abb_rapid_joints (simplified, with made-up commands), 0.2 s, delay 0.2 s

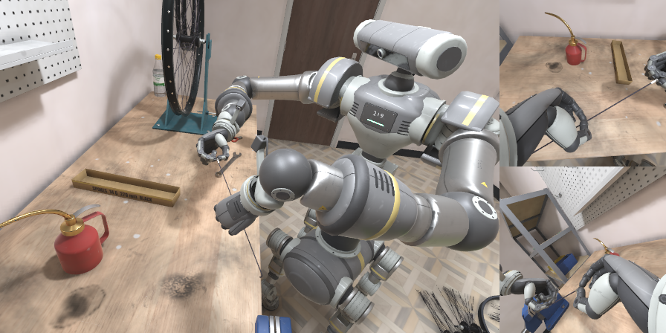R joints 52 72 -46 125 -155 20 -49, 602 -177 1085, 36 90 -25, 93 -36 1, 0, tips 14 31 91, 16 45 92, 5 36 62, -8 34 55, -18 33 50. L joints 95 16 -69 67 94 -80 39, 645 -54 1045, -59 -32 -74, -79 42 45, 0, tips 14 -33 90, 16 -43 91, 6 -37 57, -8 -34 51, -18 -34 47. Torso joints 222. Camera 938 215 1413, -64 -55 -54, -71 69 13
T_ROB_R: MoveAbsJ [51.5,72.1,-45.7,124.7,-155.5,20.4,-48.6], v10, fine, tool0;
T_ROB_R: g_MoveTo 0.0;
T_ROB_R: Set_thumb [14.1,31.4,91.2];
T_ROB_R: Set_index [15.7,45.1,92.3];
T_ROB_R: Set_middle [4.8,35.9,62.4];
T_ROB_R: Set_ring [-8.4,33.6,55.1];
T_ROB_R: Set_little [-17.7,32.9,49.7];
T_ROB_L: MoveAbsJ [95.0,15.6,-69.4,66.9,94.2,-79.5,38.7], v10, fine, tool0;
T_ROB_L: g_MoveTo 0.0;
T_ROB_L: Set_thumb [14.3,-33.0,90.5];
T_ROB_L: Set_index [16.0,-42.9,91.4];
T_ROB_L: Set_middle [5.5,-36.6,57.4];
T_ROB_L: Set_ring [-8.2,-34.4,50.9];
T_ROB_L: Set_little [-18.1,-33.9,46.5];
Set_torso [222.5];

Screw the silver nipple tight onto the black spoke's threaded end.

T_ROB_R: MoveAbsJ [52.9,72.3,-46.7,125.1,-153.2,21.8,-48.8], v30, fine, tool0;
T_ROB_R: g_MoveTo 0.5;
T_ROB_R: Set_thumb [15.0,33.7,89.0];
T_ROB_R: Set_index [16.6,41.5,90.2];
T_ROB_R: Set_middle [4.8,36.1,59.1];
T_ROB_R: Set_ring [-8.4,33.8,51.7];
T_ROB_R: Set_little [-17.7,32.9,47.7];
T_ROB_L: Set_thumb [14.4,-35.0,89.6];
T_ROB_L: Set_index [15.9,-40.3,89.5];
T_ROB_L: Set_ring [-8.3,-34.6,51.1];
T_ROB_L: Set_little [-17.9,-33.9,46.5];
